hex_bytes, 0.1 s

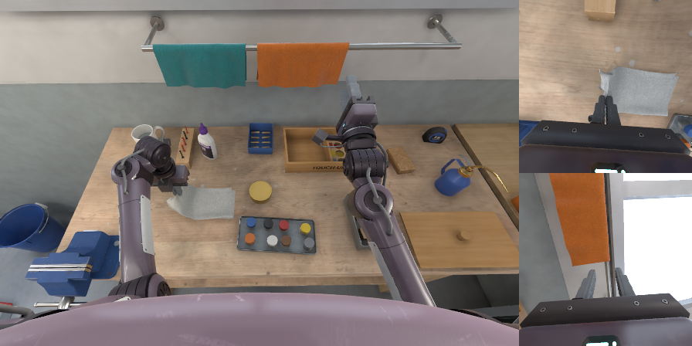R 213 355 484, -1 -17 98, 0 -98 -17, 35. L -268 669 374, 0 100 1, 100 0 1, 2. Base. Head 0 56. Camera 749, 0 83 56, 100 0 0

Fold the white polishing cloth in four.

7FE8027FC800800800AD67F28717D47FF828803F76800800800800800
